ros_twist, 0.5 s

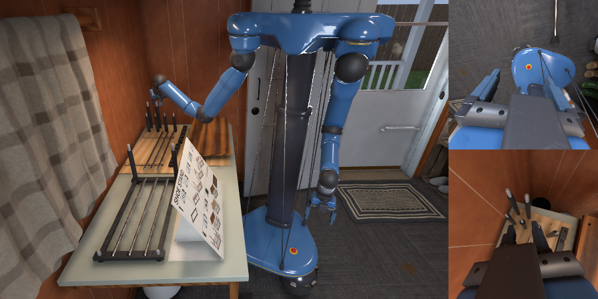R -35 -830 1016, -41 -55 -73, -81 59 1, 36. L 232 231 713, 0 0 -100, 10 -100 0, 94. Base. Camera 1154 204 1549, -78 -37 -50, -43 90 -1

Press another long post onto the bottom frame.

right_twist: {linear: {x: -0.088, y: -0.080, z: -0.001}, angular: {x: -0.03, y: -0.02, z: -0.37}}
right_gripper: {position: 0.036}
left_twist: {linear: {x: 0.000, y: 0.000, z: 0.000}, angular: {x: 0.00, y: 0.00, z: 0.00}}
left_gripper: {position: 0.094}
cmd_vel: {linear: {x: 0.000, y: 0.000}, angular: {z: 0.000}}
